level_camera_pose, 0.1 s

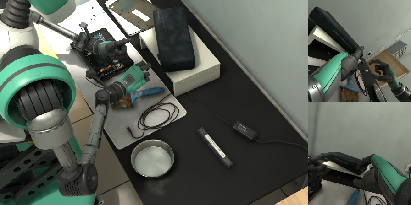R -126 1266 1110, 27 67 69, 73 -61 30, 32, tips 15 23 125, 24 70 125, 6 70 125, -10 40 66, -21 39 59. L -193 1283 1184, 41 -2 -91, -91 2 -41, 0, tips 67 -94 80, 23 -42 60, 6 -41 60, -12 -35 47, -29 -43 56. Camera 1412, -5 79 61, 100 6 0
R469816528527567569573439530032t500500500i500500500m500500500r500500500l500500500 L452821546541498409409502459000t500500500i500500500m500500500r500500500l500500500

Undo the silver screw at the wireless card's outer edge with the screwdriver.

R469817528527567569573439531032t500500499 L454822547557495418418501443000t498499500i500497496m500497495r500498499l500499499
